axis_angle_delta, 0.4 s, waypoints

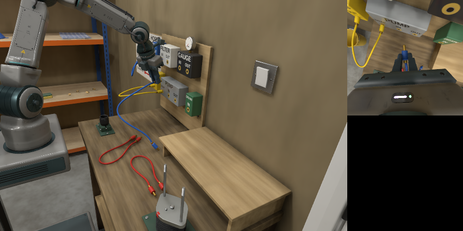R 584 18 271, 36 9 -93, 33 -94 4, 15. Camera 127 -888 582, 47 77 -43, 86 -51 5

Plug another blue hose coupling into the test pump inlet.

position: -0.4 -0.2 -8.4; rotation: 0.15 -0.24 -0.96 14.9; gripper: 0.0
